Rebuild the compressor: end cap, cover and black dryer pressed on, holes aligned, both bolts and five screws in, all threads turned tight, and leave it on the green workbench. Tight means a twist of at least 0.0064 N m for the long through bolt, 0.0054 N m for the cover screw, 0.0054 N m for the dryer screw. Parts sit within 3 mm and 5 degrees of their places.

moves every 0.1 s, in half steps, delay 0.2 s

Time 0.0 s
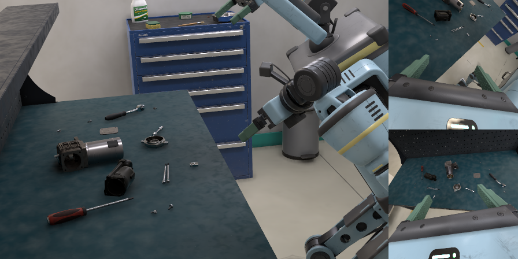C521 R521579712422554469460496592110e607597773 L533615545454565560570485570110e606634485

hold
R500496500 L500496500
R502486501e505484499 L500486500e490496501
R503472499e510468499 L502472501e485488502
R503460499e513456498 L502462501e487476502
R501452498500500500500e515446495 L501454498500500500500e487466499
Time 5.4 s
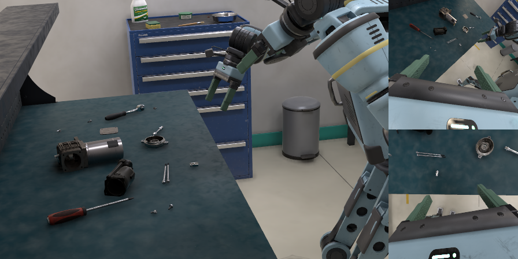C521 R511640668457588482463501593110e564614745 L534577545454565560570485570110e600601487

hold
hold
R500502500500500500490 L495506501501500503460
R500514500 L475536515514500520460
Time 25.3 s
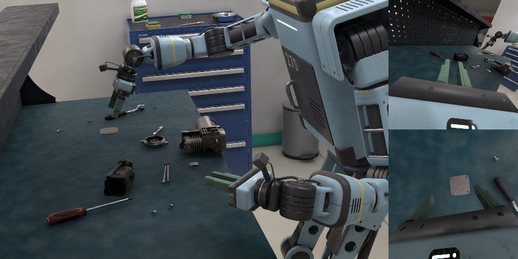C521 R413662728456590493482499598097e513606737 L504641538418500557557500582018e612655549

hold
hold
R500500500502500501500
R500500500
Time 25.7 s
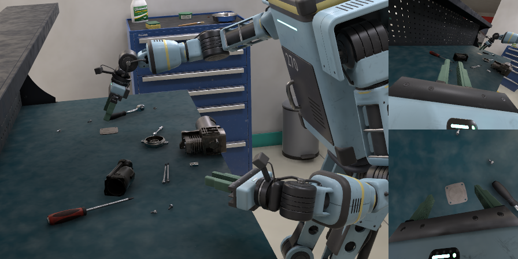C521 R411663730455589494486499599097e512606736 L505641538418500557557500582018e612655549

hold
hold
R496522502497498501484
R493546503496496502500
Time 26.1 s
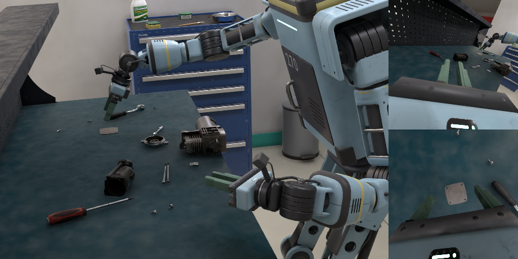C521 R411663730454589495486498599097e512606736 L505641538418500557557500582018e612655549

R496556502
R497550501500498500500
R500530500
hold
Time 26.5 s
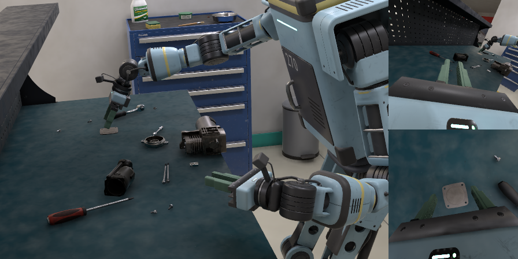C521 R410674730454588492484500599081e511609731 L504641538418500557557500582018e612655549

hold
hold
hold
R500504500
R500508500
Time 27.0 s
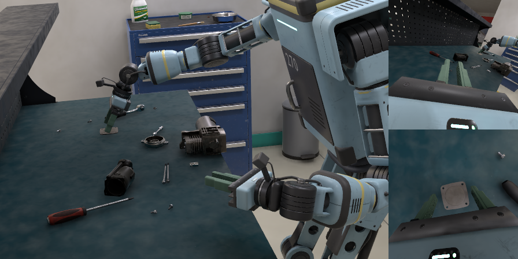C521 R410675730454588492484500599081e510610730 L505641538418500557557500582018e612655549

R498508499
R498508499
R500508500
R500510500
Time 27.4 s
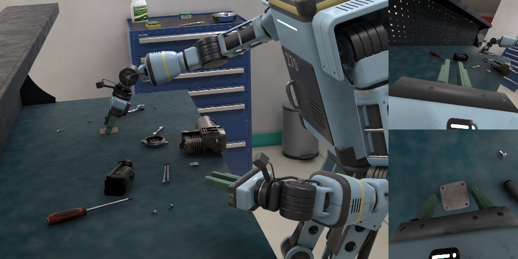C521 R410677730454588492484500599081e510610729 L505641538418500557557500582018e612655549

R500508500
R500500500
hold
hold
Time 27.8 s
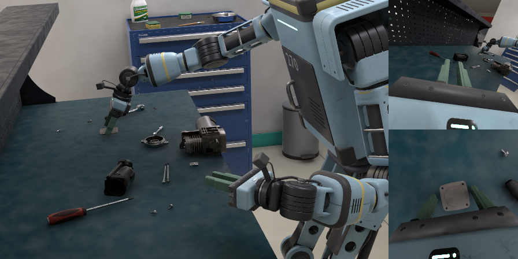C521 R410678730454588492484500599081e510610729 L505641538418500557557500582018e612655549

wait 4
R500500500499500502460
R500500500499500502460
R499500502500500500460
R500500500500500500460
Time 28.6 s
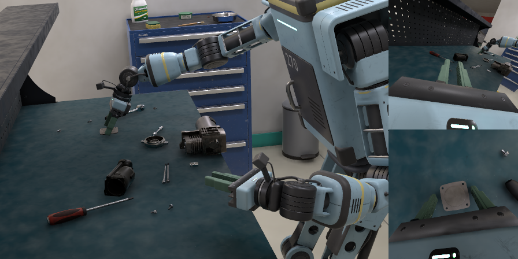C521 R410678730453588492484500599070e510611729 L505641538418500557557500582018e612655549

R498500499500500500490
R500500500500500500490
R500500500500500500490
hold
